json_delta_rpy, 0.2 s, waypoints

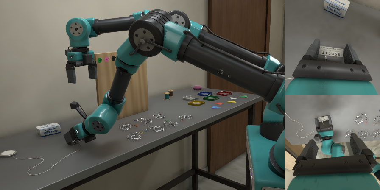R 779 -39 252, 0 0 -100, -39 -92 0, 94. L 804 12 31, 80 -34 -49, -39 -92 0, 69. Camera 225 1024 435, 28 -94 -22, -96 -27 -4

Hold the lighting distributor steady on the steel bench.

{"right": {"position": {"x": 0.2, "y": -0.4, "z": -0.1}}, "left": {"position": {"x": -1.7, "y": -0.5, "z": -5.9}, "rotation": {"roll": 0.4, "pitch": 0.5, "yaw": -0.2}, "grip": 0.59}}
